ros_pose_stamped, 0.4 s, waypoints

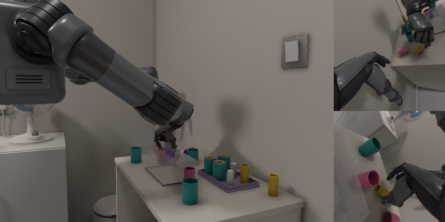R 559 90 52, 35 24 -91, -37 92 10, 33, tips 17 12 124, 27 80 125, 6 44 75, -13 40 66. L 659 283 150, 0 1 -100, -50 87 1, 96, tips 17 13 122, 29 -106 123, 6 -107 125, -18 -107 121. Camera 26 -845 319, 49 87 -10, 87 -49 1
right_pose: {position: {x: 0.5588, y: 0.0896, z: 0.0517}, orientation: {x: -0.175, y: 0.961, z: 0.087, w: 0.197}}
right_gripper: {position: 0.0330}
right_thumb: {thumb_x: 0.0170, thumb_y: 0.0121, thumb_z: 0.1237}
right_index: {index_x: 0.0265, index_y: 0.0797, index_z: 0.1246}
right_middle: {middle_x: 0.0056, middle_y: 0.0437, middle_z: 0.0747}
right_ring: {ring_x: -0.0131, ring_y: 0.0399, ring_z: 0.0663}
left_pose: {position: {x: 0.6589, y: 0.2828, z: 0.1502}, orientation: {x: 0.258, y: -0.966, z: -0.004, w: 0.002}}
left_gripper: {position: 0.0960}
left_thumb: {thumb_x: 0.0169, thumb_y: 0.0126, thumb_z: 0.1220}
left_index: {index_x: 0.0291, index_y: -0.1060, index_z: 0.1235}
left_middle: {middle_x: 0.0056, middle_y: -0.1069, middle_z: 0.1246}
left_ring: {ring_x: -0.0180, ring_y: -0.1070, ring_z: 0.1210}

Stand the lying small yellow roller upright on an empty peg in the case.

right_pose: {position: {x: 0.5580, y: 0.0896, z: 0.0484}, orientation: {x: -0.176, y: 0.961, z: 0.088, w: 0.196}}
right_gripper: {position: 0.0311}
right_thumb: {thumb_x: 0.0171, thumb_y: 0.0147, thumb_z: 0.1237}
right_index: {index_x: 0.0265, index_y: 0.0772, index_z: 0.1245}
right_middle: {middle_x: 0.0056, middle_y: 0.0439, middle_z: 0.0745}
right_ring: {ring_x: -0.0133, ring_y: 0.0402, ring_z: 0.0657}
left_pose: {position: {x: 0.6588, y: 0.2826, z: 0.1502}, orientation: {x: 0.258, y: -0.966, z: -0.004, w: 0.002}}
